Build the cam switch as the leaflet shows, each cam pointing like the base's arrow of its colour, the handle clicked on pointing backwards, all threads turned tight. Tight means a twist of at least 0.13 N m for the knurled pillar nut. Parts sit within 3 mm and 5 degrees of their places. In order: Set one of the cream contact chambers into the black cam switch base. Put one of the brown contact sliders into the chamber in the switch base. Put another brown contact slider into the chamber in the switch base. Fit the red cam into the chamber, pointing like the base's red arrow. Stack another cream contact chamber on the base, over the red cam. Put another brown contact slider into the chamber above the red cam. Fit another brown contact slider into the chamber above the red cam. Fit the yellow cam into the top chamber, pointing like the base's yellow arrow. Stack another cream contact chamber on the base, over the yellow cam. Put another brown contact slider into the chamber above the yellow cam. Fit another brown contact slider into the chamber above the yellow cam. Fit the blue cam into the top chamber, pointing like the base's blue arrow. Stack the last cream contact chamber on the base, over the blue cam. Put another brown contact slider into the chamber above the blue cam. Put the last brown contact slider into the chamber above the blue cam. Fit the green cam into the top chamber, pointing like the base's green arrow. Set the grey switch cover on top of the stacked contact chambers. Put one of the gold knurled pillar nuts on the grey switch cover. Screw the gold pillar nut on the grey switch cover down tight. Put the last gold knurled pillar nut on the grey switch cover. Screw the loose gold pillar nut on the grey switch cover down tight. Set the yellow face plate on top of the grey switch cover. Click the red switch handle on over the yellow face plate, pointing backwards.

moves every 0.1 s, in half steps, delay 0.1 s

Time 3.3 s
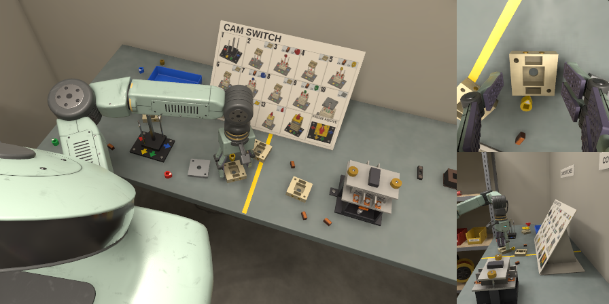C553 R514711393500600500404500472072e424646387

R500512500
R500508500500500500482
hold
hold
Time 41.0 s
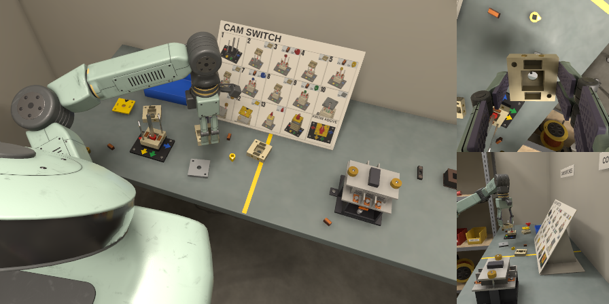C553 R492681404501600500517500401058e408642378

R387460542501550501500e445480442
R390462542501546501500e454494452
R392474541501538501500e459490451
R396490540499528501500e464490454
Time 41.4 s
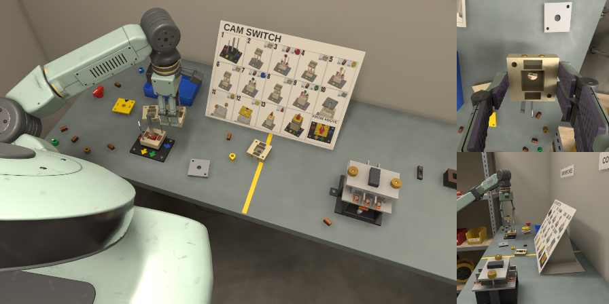C553 R469673412501600500482500402058e396639366

R425514527499516501500
R460534515501508501500
R487530506
R497514503
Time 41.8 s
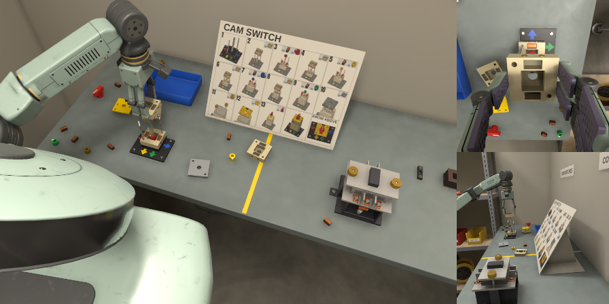C553 R453675418500600500468500405058e390640359

hold
hold
R503508500
R503516500
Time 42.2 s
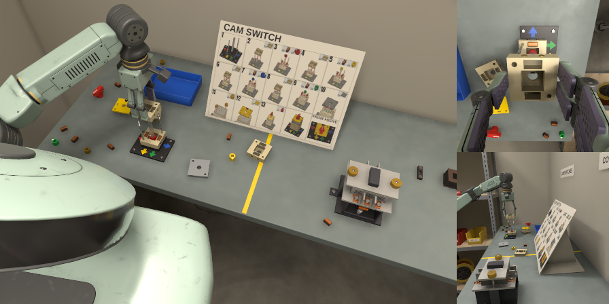C553 R453677418500600500468500405058e389641359

R503522500
R500524500
R500524500
R500528500
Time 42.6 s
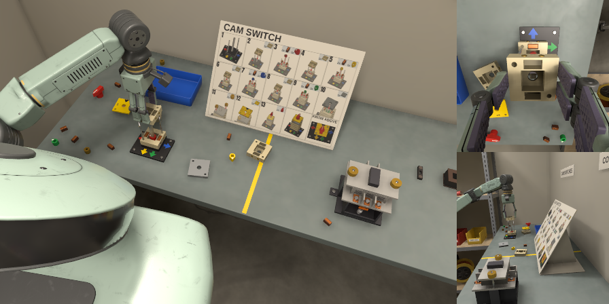C553 R453681418500600500468500405058e389643360

R500536500
R500546500
R500558500
R500566500
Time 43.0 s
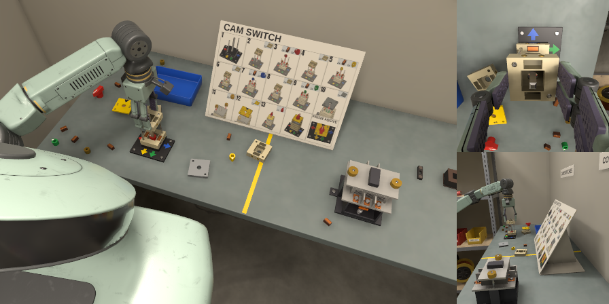C553 R453688418500600500468500405058e388647360

R500562500
R500550500
R500534500
R499520499
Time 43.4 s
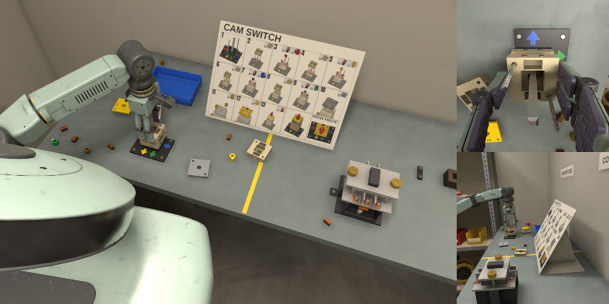C553 R454701418500600500468500405058e386653360

hold
hold
hold
R500500500500498500510
R500500500500498500508
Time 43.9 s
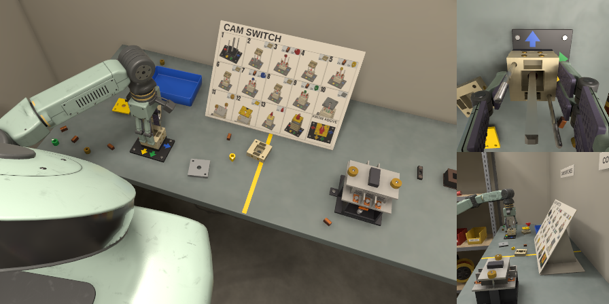C553 R453703418500600500468500405058e385654360

R500500500500500500500
hold
R500486500
R500458500
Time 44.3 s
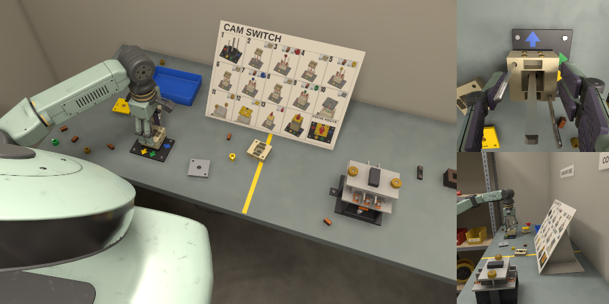C553 R453703418500600500469500405066e385654360

R500432500
R500420500
R501412501
R503408500
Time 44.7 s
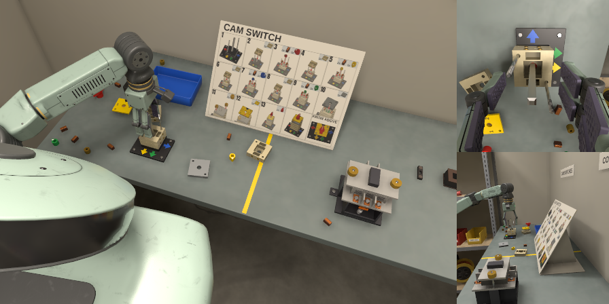C553 R453692418500600500469500405066e387648359

R515410502500512500460
R538410506500528500460
R567440512499548499460
R591496517499566499500
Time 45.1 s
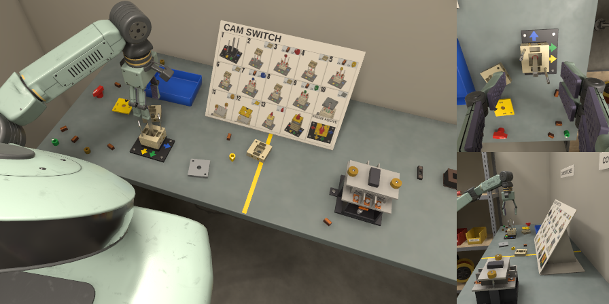C553 R457673419500600500460501408066e392640362

R605544521499578499500e559512563
R605564521499578499500e558512555
R605568518497580497460e564522558
R601568519497580497465
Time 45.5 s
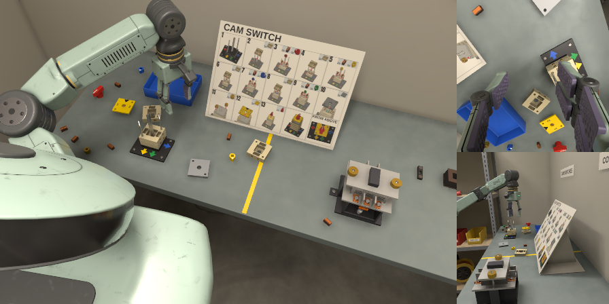C553 R477677423501600498421500439055e405640374

R604572520499582499500
R602572518499582499500e580522549
R595574516499574499500e576516539
R581578516499562499500
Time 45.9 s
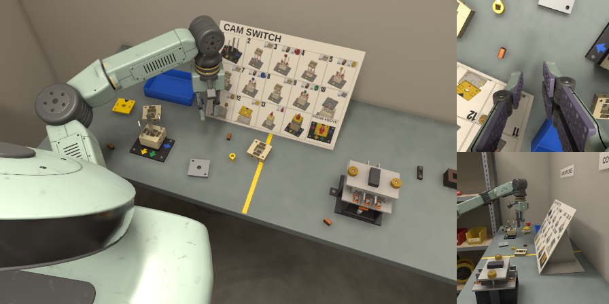C553 R498691426500600495400499492020e420647386

R562580512500544500500
R536570508501524499500
R517548504
R504522502
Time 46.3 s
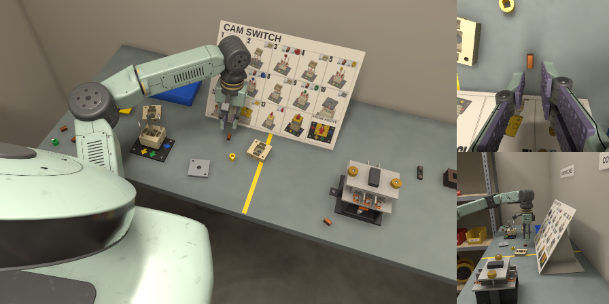C553 R511706429498600495403499525020e431654392

hold
R500500500500500500500
hold
R499506499
R499514499
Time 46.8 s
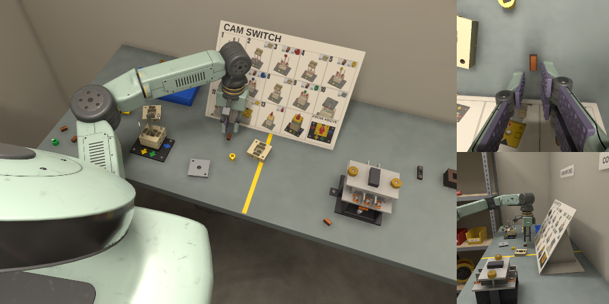C553 R512709429499600495403500526020e431655392

R499520499
R499520499
R499514499
R500508500
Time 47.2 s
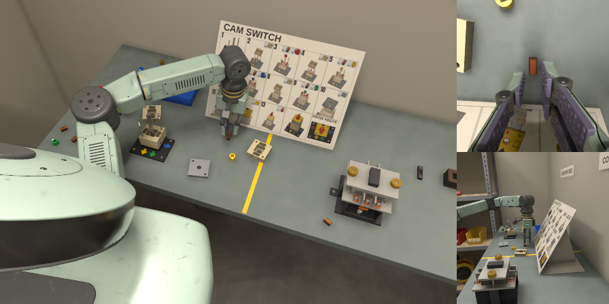C553 R511713429499600495403500526020e431657392

R500504500
hold
R500500500500500500489
hold
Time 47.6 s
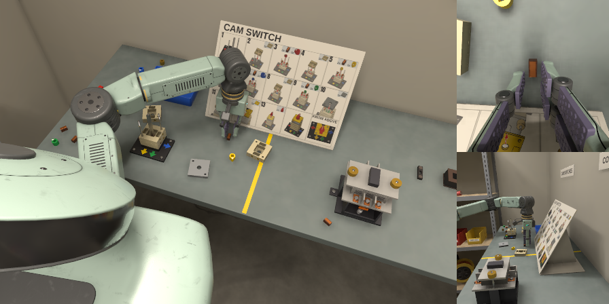C553 R511714428499600495403500526020e431657392

hold
hold
hold
hold
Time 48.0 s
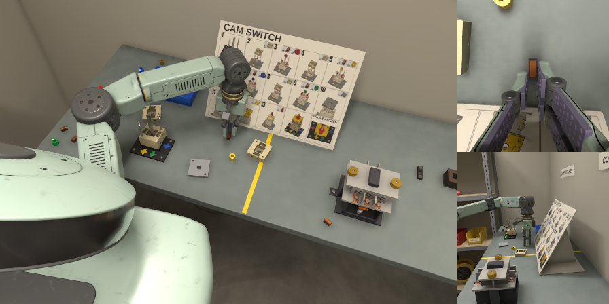C553 R511714429499600495403500526010e431657392

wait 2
R496472501
R489442499
R466418498500502500500
R441412494
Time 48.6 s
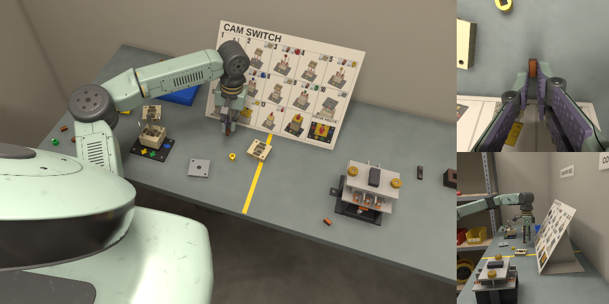C553 R510706428499600495403500526010e430655392

R417420494500502500500
R401428495500502500500
R394438496499502501500
R388440496499504501500
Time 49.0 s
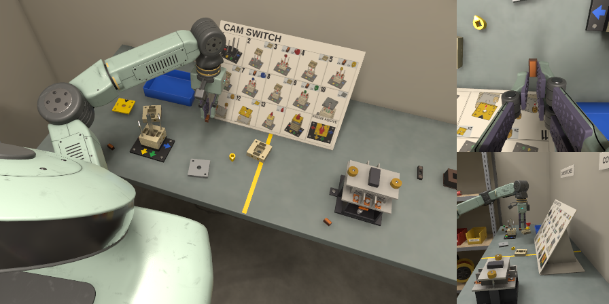C553 R492690427499600496404500528010e419647386

R390442494
R390442494
R393442494499502501500e446460441
R391448493499504501500e450454435
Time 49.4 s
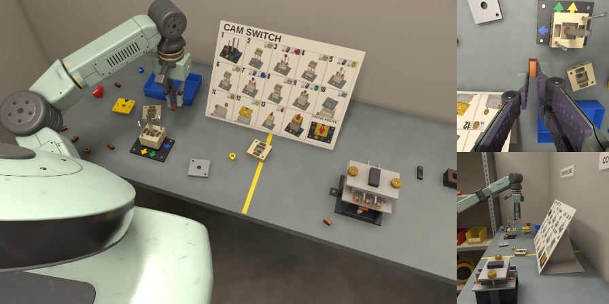C553 R470678426499600496404500529010e405643376

R396474492e449476441
R408508491
R444548497
R477574499
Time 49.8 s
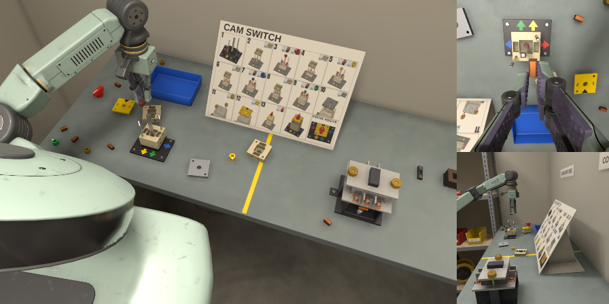C553 R449675425499600495405500531010e394639364

R500588497
R504584496
R503574494
R503560494
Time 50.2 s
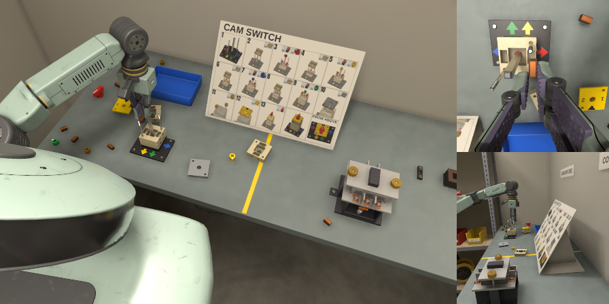C553 R449692424498600495405500531010e390647363

R502536496
hold
hold
hold
hold
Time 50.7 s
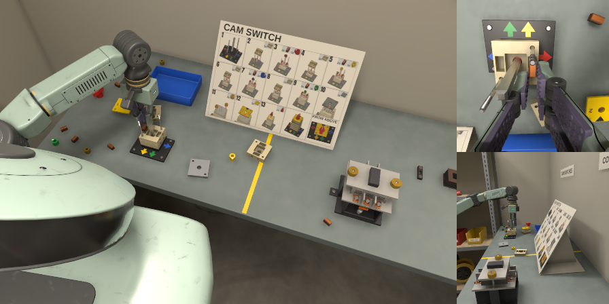C553 R449698424498600495405500531010e388651362

R501500499
R501504499
R501510499
R500512500
R500512500
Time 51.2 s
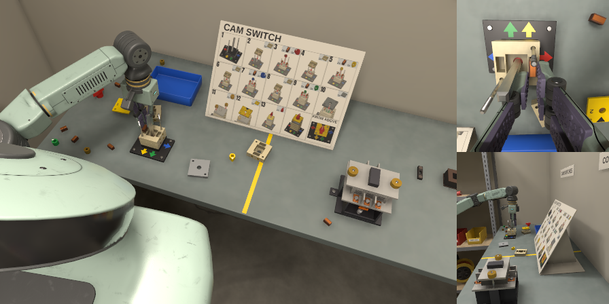C553 R449699423498600495405500531010e388652362

R500510500
R500508500
R500506500
hold
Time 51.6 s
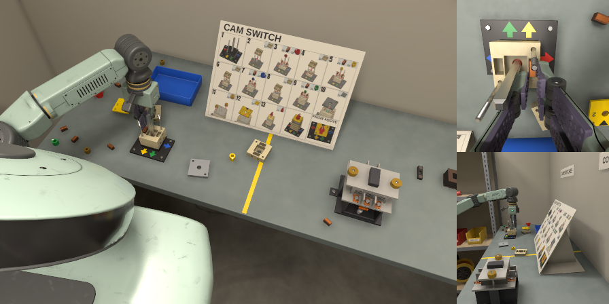C553 R449701423498600495405500531010e388653362

hold
hold
R500500500500500500505
hold
hold
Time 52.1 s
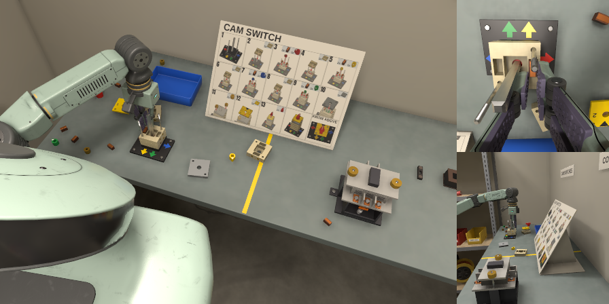C553 R449702423498600495405500531010e388653362

hold
R499488501
R497462506
R497436508
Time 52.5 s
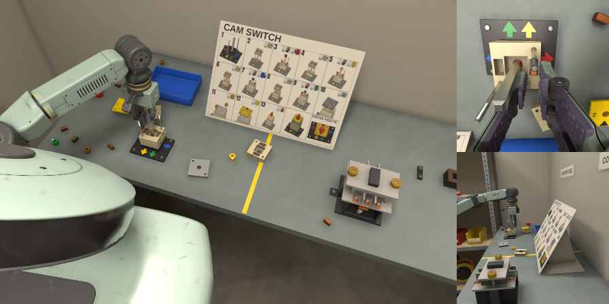C553 R449701423498600495405500531015e388653362

R497422506
R497416503
R494414500500498500500
R475426493500484500505
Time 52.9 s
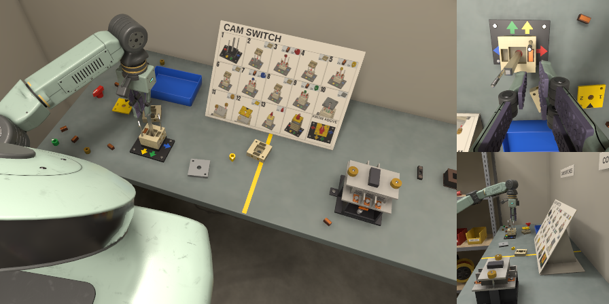C553 R448686425498600495405500531015e390646363

R436458485500456500500e477470453
R403494477500430500500
R395530476500416500500
R406558477500410500500
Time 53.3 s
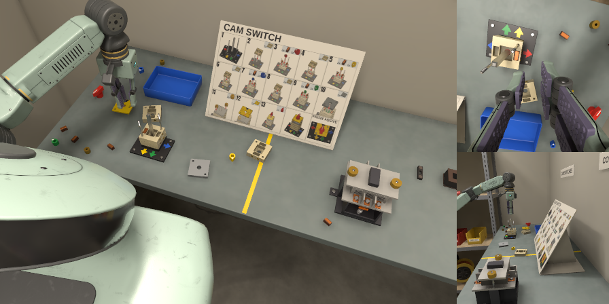C553 R437676422500600495400500504020e386640354

R422580482500408500500
R438596486500410500500
R458608489500414500500
R478602493500432500500
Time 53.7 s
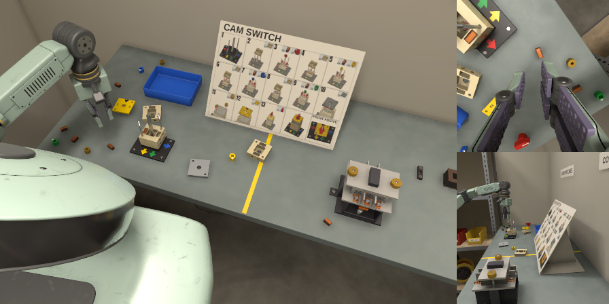C553 R421691418503600496417500444020e378645341

R489580497500462500500e489522488
R496552498500484500500
R500524500
hold
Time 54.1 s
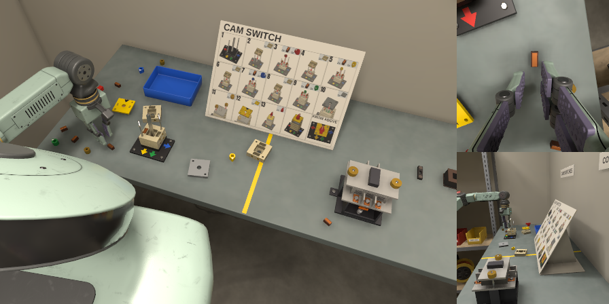C553 R417708417504600497440500420020e375650338

hold
hold
R502508496
R502516493
R502520493
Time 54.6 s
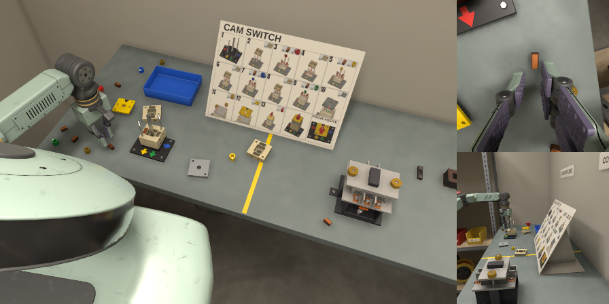C553 R418710417504600497440500420020e374650338

R500518497
R500514500
R500508500
hold
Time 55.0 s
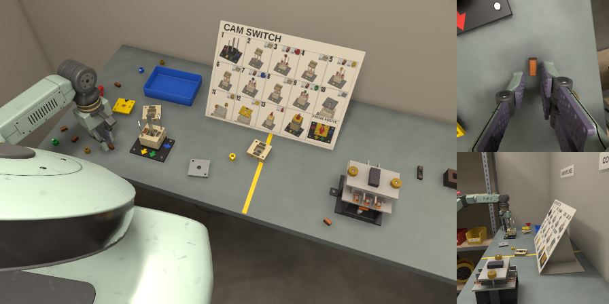C553 R418713416504600497440500420020e374652337

R500500500500500500489
hold
hold
hold
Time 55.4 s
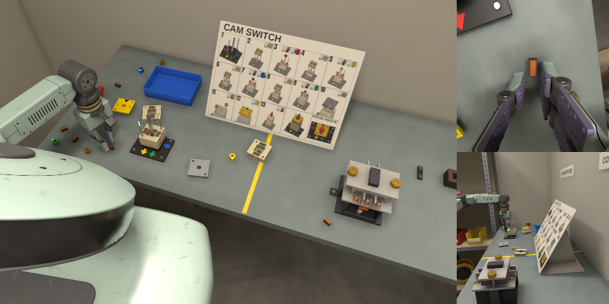C553 R418714416504600497440500420015e374652338

hold
hold
R500470497500496500500
R503438494500490500500
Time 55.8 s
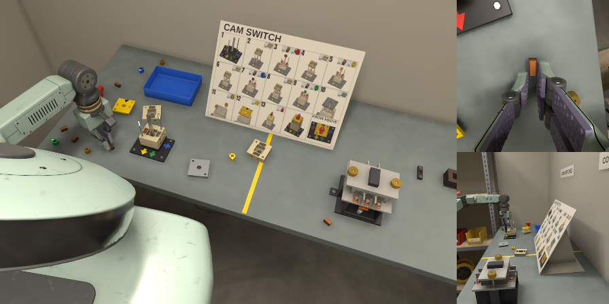C553 R418713416504600497440500420010e374652338

R506408495500464500500
R511396498500436500500
R516392499500416500500
R523396498500406500500e520446495
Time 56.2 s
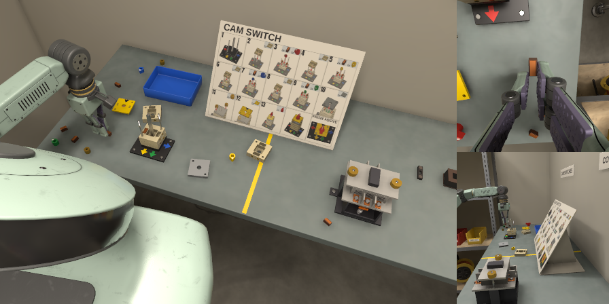C553 R419694415505600499469500405010e376643336

R531406499500402500500e518460502
R544416498499402499500e516476515
R565432495500402500500e518482526
R584450492500400500500e519490536
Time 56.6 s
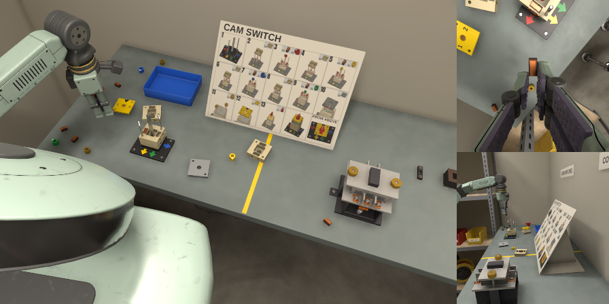C553 R427675415505600502536500407010e380633336

R597476491500400500500e523494544
R602494491499402499500e527492548
R605512491499418499500e528500555
R598528492500440500500e528500552
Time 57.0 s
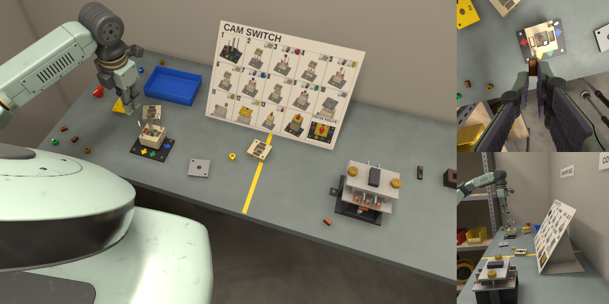C553 R446671413502600504587500450010e385631344

R565556495501466499500
R526576498
R501586501
R496586504
